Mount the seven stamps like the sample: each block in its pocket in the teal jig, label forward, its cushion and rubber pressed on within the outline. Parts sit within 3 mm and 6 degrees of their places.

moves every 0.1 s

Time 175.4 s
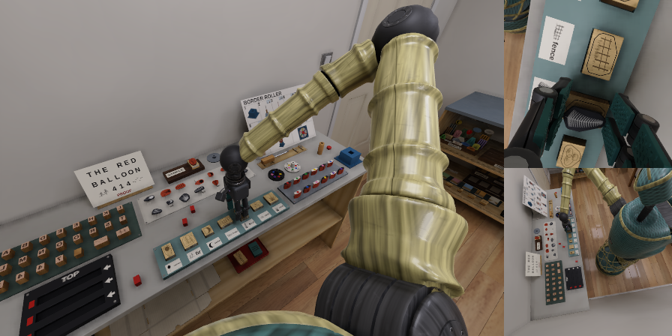C542 R483662373501600500446501584046e574526373 E460540

R499505499500499500500
R499509499500498500500
R499510500
R500507500
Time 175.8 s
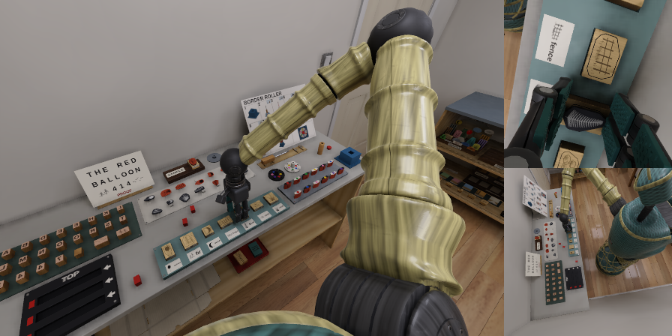C542 R483665373501600500444501583046e572527374 E460540

R500504499
hold
hold
R500502500499500500508
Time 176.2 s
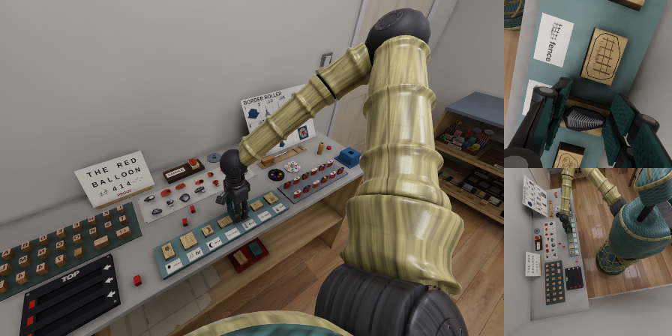C542 R483666373501600500444500583046e572527375 E460540

R500501500
R500500499
R500500499500500500510
R500501499500500500504
